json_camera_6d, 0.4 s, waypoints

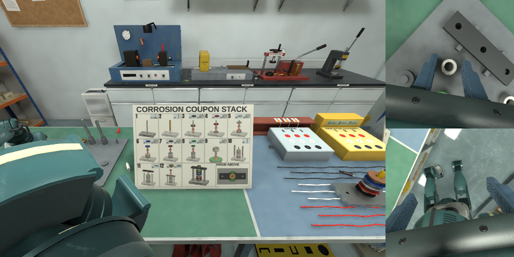R 292 11 74, 0 83 56, 72 39 -57, 110. L -671 101 689, -26 48 84, 86 -28 42, 38. Base. Head 44 34. Camera 500, 0 -83 -56
{"right": {"position": [0.292, 0.011, 0.074], "rotation": [0.694, -0.404, 0.596, 0.720, 0.389, -0.574], "gripper": 0.110}, "left": {"position": [-0.671, 0.101, 0.689], "rotation": [-0.436, -0.830, 0.348, 0.863, -0.276, 0.423], "gripper": 0.038}, "base": [0.000, 0.000, 0.000], "head": [0.766, 0.595]}

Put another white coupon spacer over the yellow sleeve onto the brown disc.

{"right": {"position": [0.292, 0.011, 0.074], "rotation": [0.694, -0.404, 0.596, 0.720, 0.389, -0.574], "gripper": 0.110}, "left": {"position": [-0.671, 0.103, 0.691], "rotation": [-0.439, -0.828, 0.349, 0.862, -0.279, 0.423], "gripper": 0.014}, "base": [0.000, 0.000, 0.000], "head": [0.766, 0.595]}
